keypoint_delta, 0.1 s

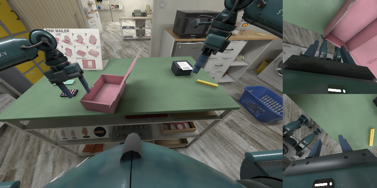R 233 202 358, -16 99 -2, 50 10 86, 55. L -283 300 305, 19 97 -17, 95 -14 29, 70. Base. Head -4 45. Camera 1284, 0 71 70, 100 0 0

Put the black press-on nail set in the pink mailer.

R500500500 L496499506490502472482502528 B500500500
